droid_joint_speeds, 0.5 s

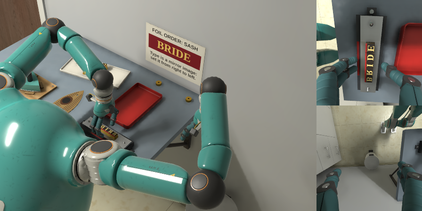R joints 101 113 -60 119 116 -100 -55, 351 -396 220, 0 0 -100, 0 100 0, 126, tips 0 -75 146, 12 74 147, -12 74 147. L joints 114 42 -83 124 -85 79 106, 325 12 55, -2 0 -100, 100 0 -2, 54, tips 0 36 146, 12 -35 147, -12 -35 147. Torso joints 430. Base. Camera -447 -784 1207, 59 42 -68, 60 -80 3

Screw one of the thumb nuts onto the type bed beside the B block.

[0.00, 0.00, 0.00, 0.00, 0.00, 0.00, 0.00, 0.00, 0.000, 0.000, 0.000, 0.000, 0.000, 0.000, 0.000, 0.000, 0.000, 0.07, 0.03, 0.09, -0.01, 0.13, 0.06, -0.02, 0.57, 0.000, 0.000, 0.000, 0.000, 0.000, 0.000, 0.000, 0.000, 0.000, 0.000, 0.000, 0.000, 0.000]
